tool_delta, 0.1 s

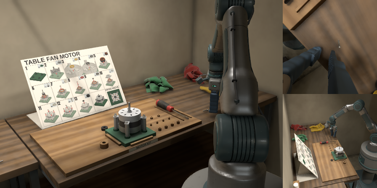R 306 554 1286, 0 100 0, 29 0 96, 26. Base. Camera 579, -1 35 94, 100 2 0

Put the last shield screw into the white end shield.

R503500491499500471500 B500500500
